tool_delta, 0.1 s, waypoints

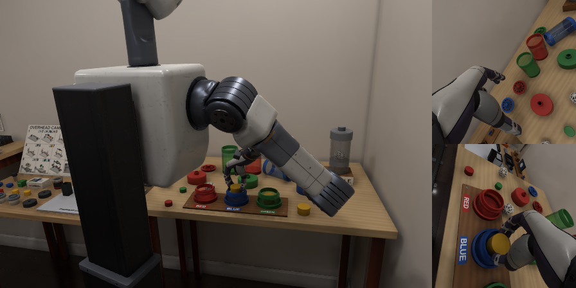R 52 496 1037, 1 100 1, -72 0 69, 39, tips 15 18 124, 24 73 126, 7 72 125, -10 42 56, -22 42 51. L -151 298 1256, 2 100 2, -69 3 -72, 96, tips 15 10 124, 24 -103 125, 6 -104 125, -10 -40 66, -21 -39 59. Base. Camera 1391, -1 30 95, 100 5 0

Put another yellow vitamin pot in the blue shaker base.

R500501500500500500486t499503499i500497499m500498500r500500500l501499501 L501500500t500501500i500499500m500500500r500500499l500500500 B500500500
